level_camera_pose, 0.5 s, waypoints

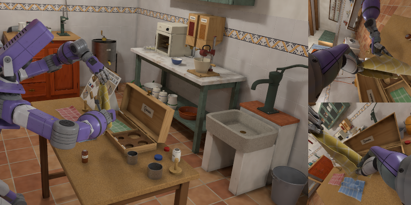R -229 669 1536, -60 38 71, 78 7 62, 0, tips 14 41 125, 21 49 125, 2 46 125, -13 47 122. L -228 505 1590, 48 84 26, -54 4 84, 0, tips 15 -40 125, 21 -49 125, 6 -47 125, -13 -47 122. Base. Camera 877, 3 35 93, 100 -8 0
R443667634440538571578507562000t500500500i500500500m500500500r500500500 L443626647548584526446504584000t500500500i500500500m500500500r500500500 B500500500

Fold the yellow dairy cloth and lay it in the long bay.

R444663633445552565579508560000t505535482i497480490m502492495 L440626652539587529429509570000t504467482i497520490m499510495
